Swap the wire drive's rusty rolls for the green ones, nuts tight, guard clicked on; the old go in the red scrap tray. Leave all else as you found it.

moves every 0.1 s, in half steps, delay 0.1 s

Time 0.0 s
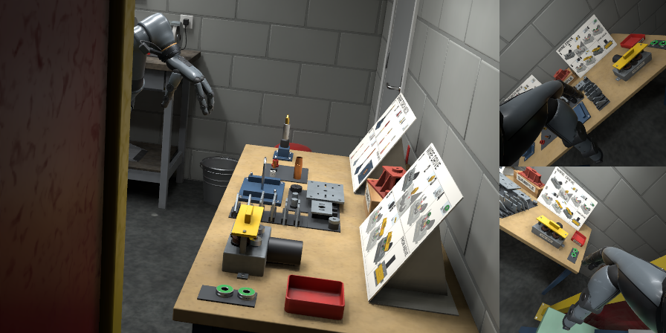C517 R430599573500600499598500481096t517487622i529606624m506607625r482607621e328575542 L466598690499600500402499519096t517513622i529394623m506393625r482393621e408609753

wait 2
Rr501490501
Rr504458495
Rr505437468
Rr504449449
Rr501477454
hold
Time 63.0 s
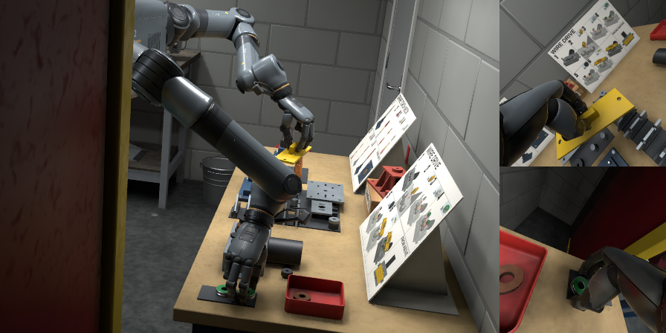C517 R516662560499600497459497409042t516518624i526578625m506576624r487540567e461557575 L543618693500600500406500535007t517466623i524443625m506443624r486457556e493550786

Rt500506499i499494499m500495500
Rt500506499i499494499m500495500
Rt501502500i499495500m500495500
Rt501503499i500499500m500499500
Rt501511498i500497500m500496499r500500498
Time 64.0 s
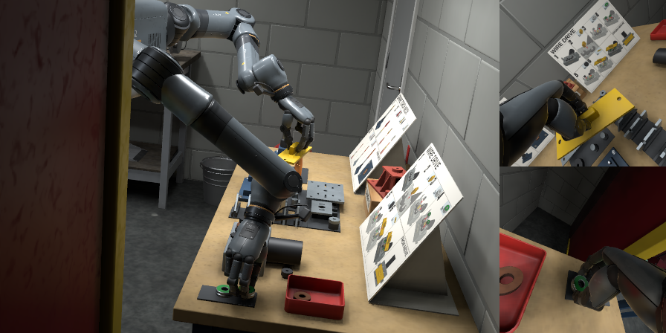C517 R516659560499600498458497409028t516525623i526571624m506569624r487540563e460555574 L543618693500600500406500535007t517466623i524443625m506443624r486457556e493550786

R499390512500542500500r500500497
R498398526500558500500
R496432552502578501500r500501497
R493470572502592501500
R490494586500598503500
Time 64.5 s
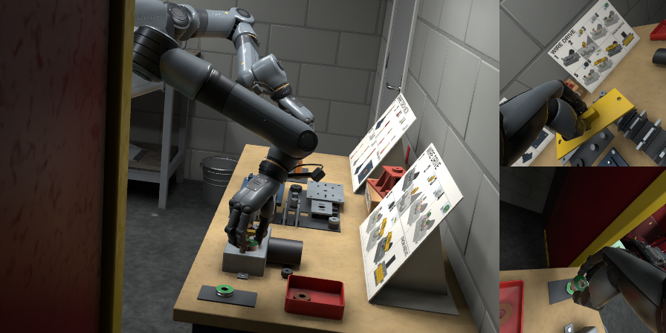C517 R516635566499600498422498437028t516525623i526571624m506569624r487541559e460546572 L543618693500600500406500535007t517466623i524443625m506443624r486457556e493550786

R489498587500600503500r500501499
R489498587502598501500
R487498586502598501500
R487502586502600501500e473522479
R489506577502596501500
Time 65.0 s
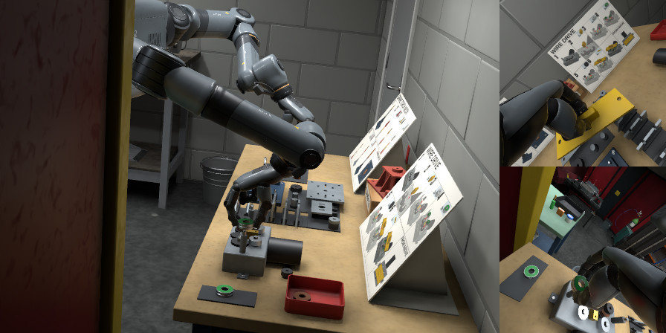C517 R514634586498600500401498513028t516525623i526571624m506569624r487542557e461556574 L543618693500600500406500535007t517466623i524443625m506443624r486457556e493550786

R494520551502580501500
R496532525503562500500
R497528508503540500500
R499518502503522500500
R500510500500510500500 Lt507462480
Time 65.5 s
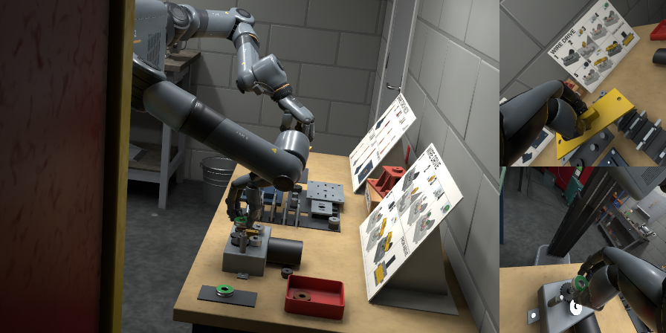C517 R511639600498600502436498577028t516525623i526571624m506569624r487542557e453561569 L543618693500600500406500535007t517466623i524443625m506443624r486457556e493550786

R500506500500504500500
hold
hold
hold
R500506500
R500514500
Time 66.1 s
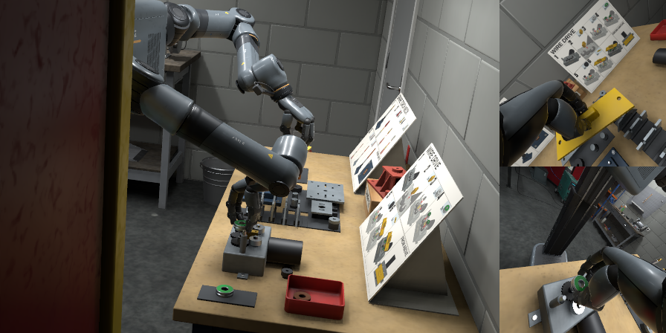C517 R511641600498600502440497580028t516525623i526571624m506569624r487542557e452562568 L543618693500600500406500535007t517466623i524443625m506443624r486457556e493550786

R500522497
R500526497
R501522498500502500500
R500516500
R500512500
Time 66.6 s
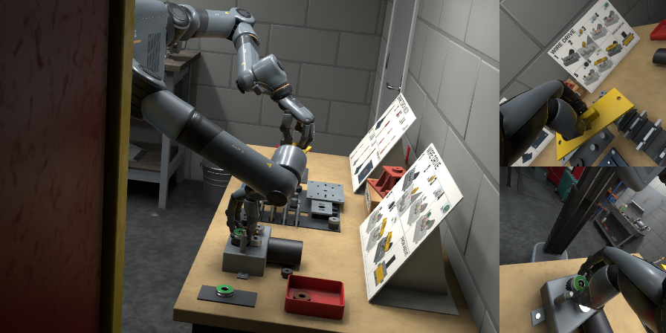C517 R512647600498600502440497580028t516525623i526571624m506569624r487542557e453565570 L543618693500600500406500535007t517466623i524443625m506443624r486457556e493550786

R500512500
hold
R501502498
hold
Rt501518495m500490497r500501499
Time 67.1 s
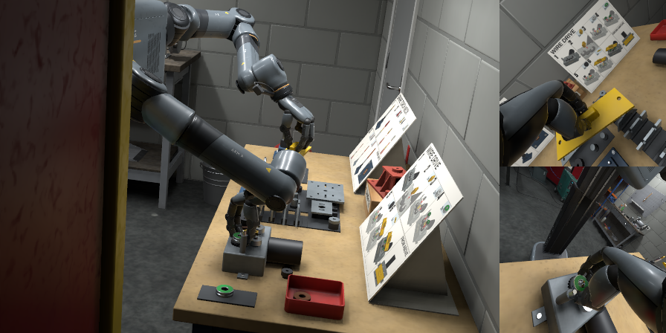C517 R512649600498600502440497580028t516526623i526572624m506569624r487542557e454566571 L543618693500600500406500535007t517466623i524443625m506443624r486457556e493550786

Rt501514497i499492499m500492498
Rt500505499i500497499m500497499r500500501
Rt500499500i500501500m500501500r500499501
Rt500499500i500501500
Rt500498500i500502500m500501500
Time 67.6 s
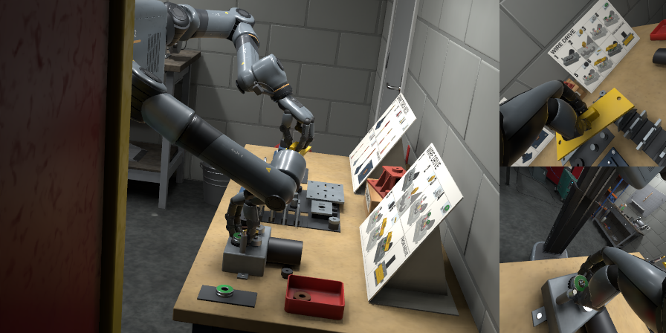C517 R511649600498600502440497580030t516525623i526572625m506570625r486543557e454566571 L543618693500600500406500535007t517466623i524443625m506443624r486457556e493550786

Rt500498500i500502500m500502500
Rt501496500i500503500m500503500
Rm500503499
Rt500497500i500501500r500499502
Rt500498500i500499500m500501500r500499505
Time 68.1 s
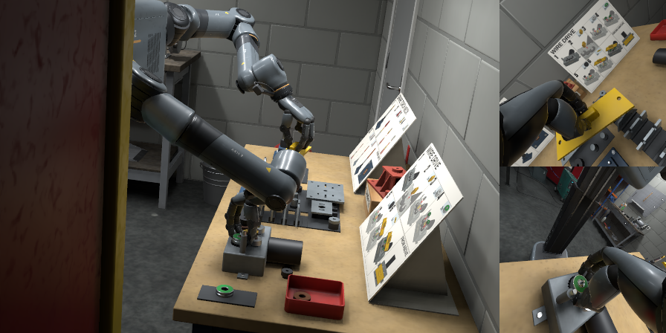C517 R512649600498600502441497580038t517521623i526577625m506574625r487542557e454566571 L543618693500600500406500535007t517466623i524443625m506443624r486457556e493550786

R500498500t500498500r500499505
R500484500506498505500r500499506
R501466498511490508500r500499505
R501446498510458507500
R503434500506424505500
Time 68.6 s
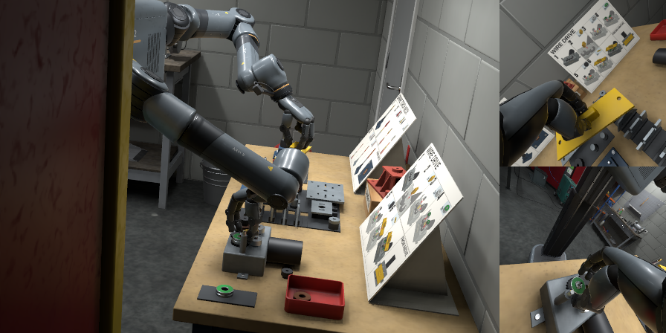C517 R512645600495600506438492578040t517519623i526576625m506575625r487540565e455565571 L543618693500600500406500535007t517466623i524443625m506443624r486457556e493550786

R512446501503404502500
R517470498499398502500
R521488496497396500500
R523496493497396500500
R524500491498396499500
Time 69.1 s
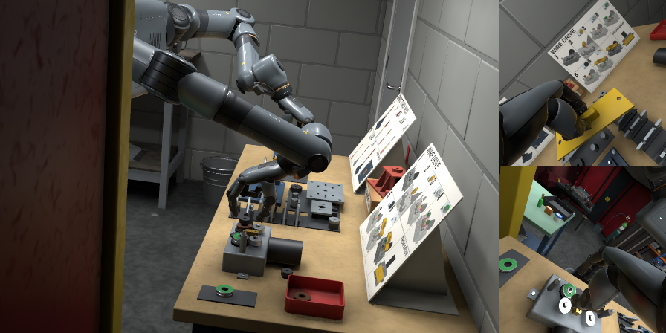C517 R515634599489599502401489507041t517518623i526576625m506575625r487540566e468557583 L543618693500600500406500535007t517466623i524443625m506443624r486457556e493550786

R522500491498396499500
R522500491498396499500
R523500490498396499500e504448501
R523500490498396499500
R523500490498398499500
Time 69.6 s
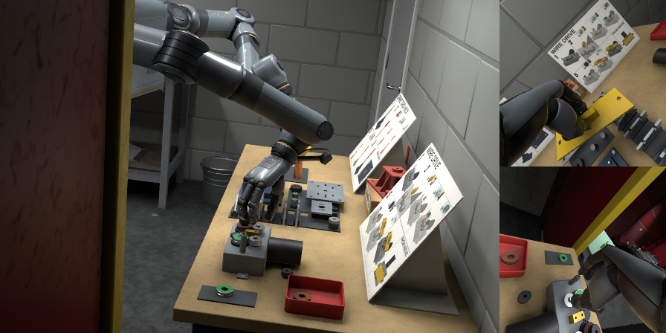C517 R522634596493599492438489422041t517518623i526576625m506575625r487540566e473546587 L543618693500600500406500535007t517466623i524443625m506443624r486457556e493550786

R523500490498398499500
R524498488500398500500
R524500488500398500500
R524500488501398498500
R524500488501396498500
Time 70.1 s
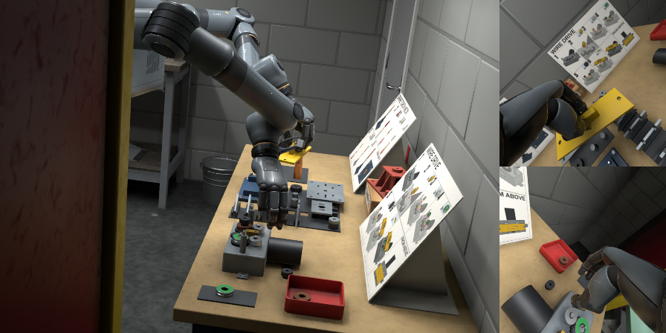C517 R528634593501599489519489402041t517518623i526576625m506575625r487540566e466534580 L543618693500600500406500535007t517466623i524443625m506443624r486457556e493549786

R524498488501396498500
R522500487501398498500e444470465
R522502487501398498500e457474477
R523512490501400498500e480488490
R523526490502404497500
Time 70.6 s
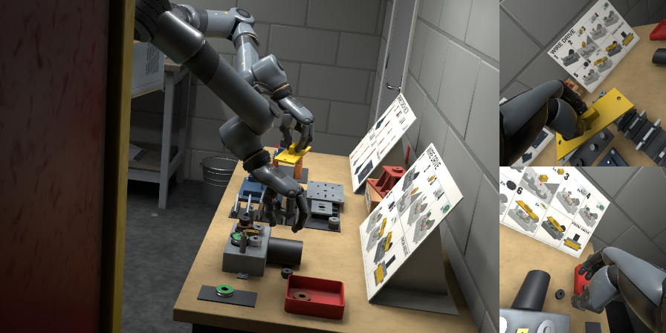C517 R534634591509599495591489459041t517518623i526576625m506575625r487540566e453526570 L543618693500600500406500535007t517466623i524443625m506443624r486457556e493550786

R517548491502416497500
R510564493501432498500
R504566495502450501500
R501554496502464501500
R498536499501478498500
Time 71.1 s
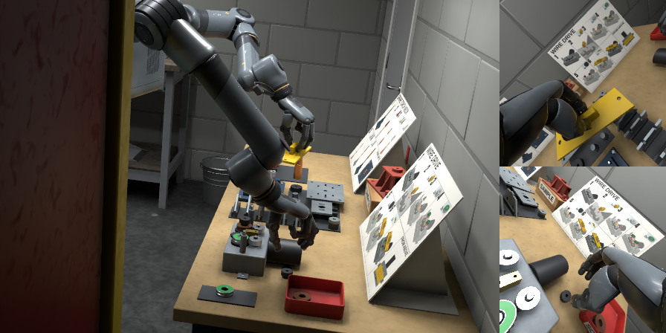C517 R538647589510599504592489538041t517518623i526576625m506575625r487540566e462531576 L543618693500600500406500535007t517466623i524443625m506443624r486457556e493550786

R499520502501488498500 Lt505462480
R500510500500494500500
R500504500500496500500
hold
hold
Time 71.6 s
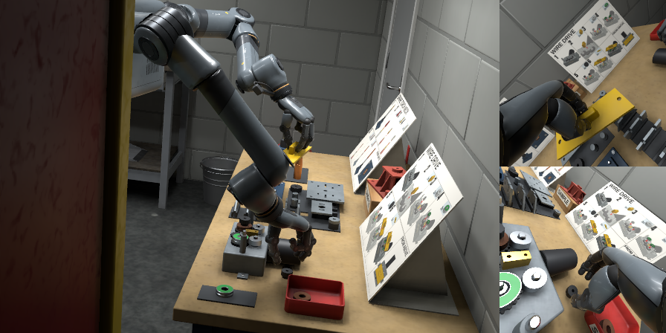C517 R538653589509599506586489549041t517518623i526576625m506575625r487540566e464537577 L543618693500600500406500535007t517466623i524443625m506443624r486457556e493550786

hold
R498518499
R501534498t500505500i500497500m500498500
R501540498t500501500i500499500m500499500
R500532500
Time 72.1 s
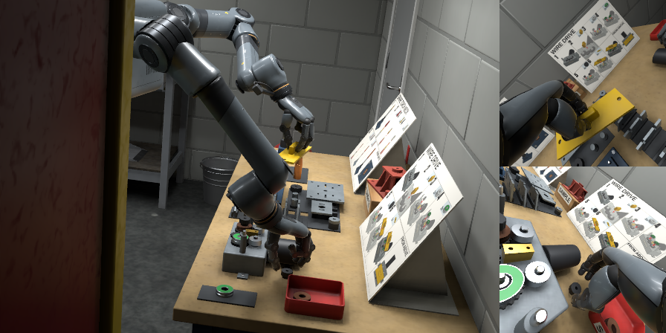C517 R538658589510599506586489549037t517520623i526574625m506574625r487540566e465541577 L543618693500600500406500535007t517466623i524443625m506443624r486457556e493550786

R497524500
R498514499498502499500
R499506502
hold
R500504500
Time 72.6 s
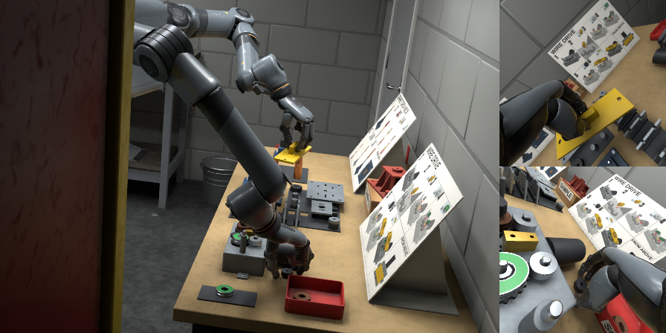C517 R538662589510599505587489549038t516520623i526575625m506574625r487540566e465546577 L543618693500600500406500535007t517466623i524443625m506443624r486457556e493550786

hold
R500504500t501501501i500497500m500497500
Rt500504500i500495500m500495500
Ri500495500m500495500
Rt500505500i499495500m500495500
Ri499495500m500495500
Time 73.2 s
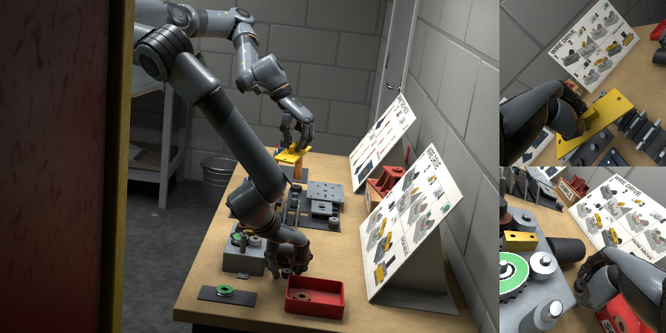C517 R538662588510599505587489549032t516521623i526570625m506569625r487540566e465545577 L543618693500600500406500535007t517466623i524443625m506443624r486457556e493550786

Rt500505500i499495500m500495500
Rt500505500i499494500m500495500
Rt500506500i499494500m500495500
Rt500506500i499494500m500495500
Rt501501500i500499500m500495500
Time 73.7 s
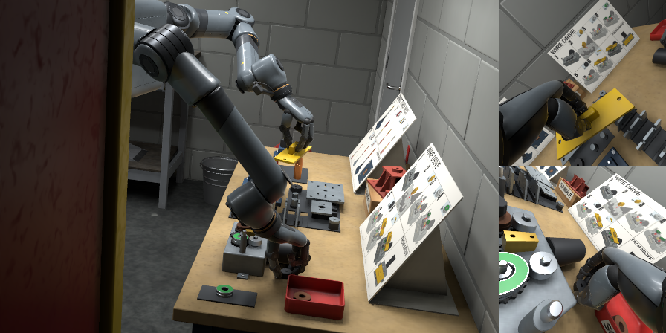C517 R538662588510599505587489549021t516525624i525562625m506562625r487540566e465545577 L543618693500600500406500535007t517466623i524443625m506443624r486457556e493550786

Rt501506499i500497499m500498499
Rt501512497i500494498m500497498r500501498
Rt502519495i499492497m500495497r500500497
Rt502519495i499491497m500493497r500500497
Ri499490497r500500497
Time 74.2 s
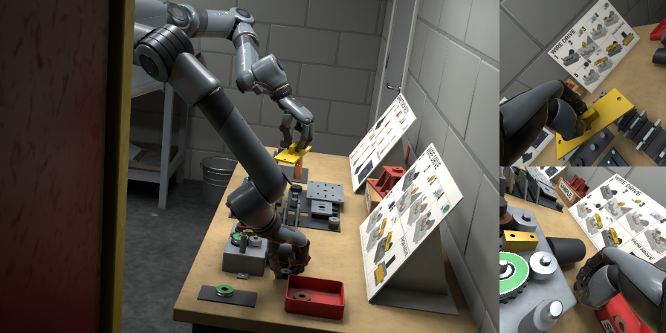C517 R538662588510599505587489549018t516526624i525561625m506561625r487540565e465545577 L543618693500600500406500535007t517466623i524443625m506443624r486457556e493550786

Rr500500497
Rr500500497
Rm500493497r500500497
hold
R500502500r500501498
R500488500
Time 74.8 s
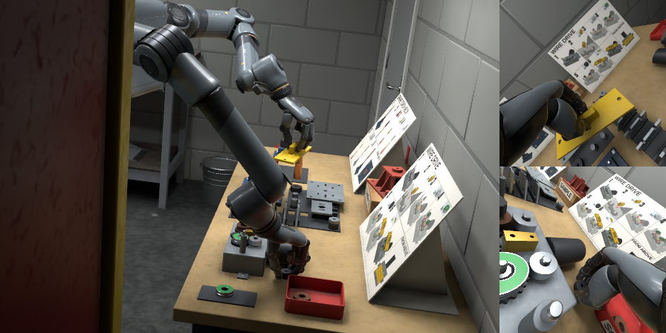C517 R538662588510599505587489549017t516526624i525561625m506560624r487540559e465546577 L543618693500600500406500535007t517466623i524443625m506443624r486457556e493550786

R500468500500498500500
R502432501500496500500r500501499
R498402503500494500500
R490388507500488500500
R473396512500482500500
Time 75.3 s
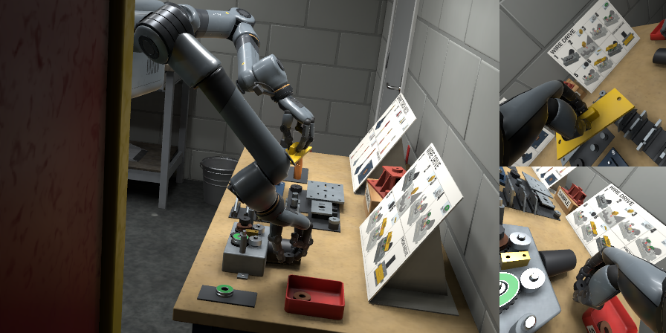C517 R538652589510599505586489550017t516527624i525561625m506560624r487542558e463534577 L543618693500600500406500535007t517466623i524443625m506443624r486457556e493550786

R443430525500472500500
R411470538502460501500
R395492546500456503500
R398502545499458502500
R427516533502466501500
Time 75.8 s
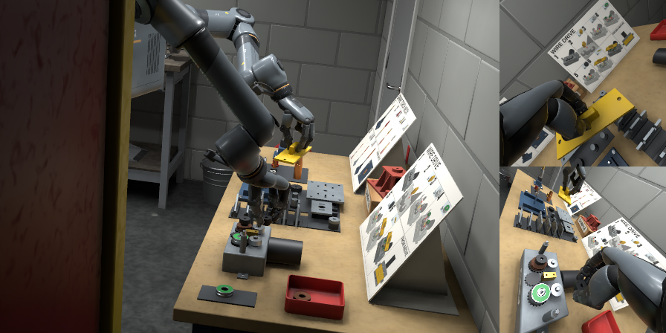C517 R524634595509599508570488570017t516527624i525561625m506560624r487542557e454517574 L543618693500600500406500535007t517466623i524443625m506443624r486457556e493550786

R461530518502476501500
R484530508500486503500
R496520502500492503500
R500510500
hold
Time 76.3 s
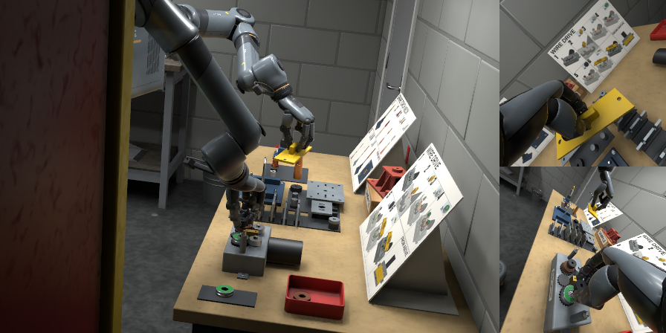C517 R510639601506599510552489585017t516527624i525561625m506560624r487542557e453519573 L543618693500600500406500535007t517466623i524443625m506443624r486457556e493550786

R497500500 Lt507462480
hold
hold
hold
R500508500
